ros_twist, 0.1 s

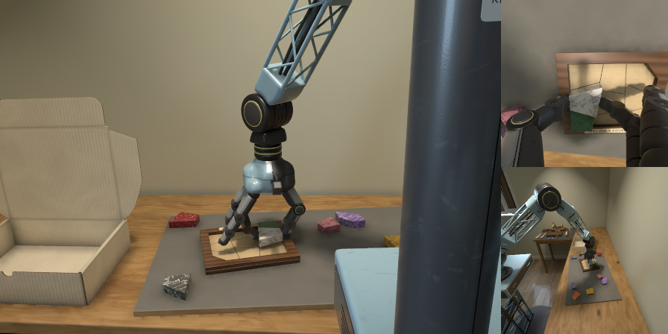R 665 309 55, 0 1 -100, -13 99 1, 47, tips 0 -37 175, 30 108 171, 0 34 178, -30 96 176. Base. Camera -297 301 544, 94 4 -33, 3 -100 -5

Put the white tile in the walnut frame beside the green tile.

twist: {linear: {x: 0.000, y: 0.000, z: 0.000}, angular: {x: 0.00, y: 0.00, z: 0.00}}
gripper: {position: 0.033}
thumb: {thumb_x: 0.000, thumb_y: -0.050, thumb_z: 0.020}
index: {index_x: 0.000, index_y: 0.000, index_z: 0.000}
middle: {middle_x: 0.000, middle_y: 0.097, middle_z: 0.031}
ring: {ring_x: 0.000, ring_y: 0.000, ring_z: 0.000}
cmd_vel: {linear: {x: 0.000, y: 0.000}, angular: {z: 0.00}}
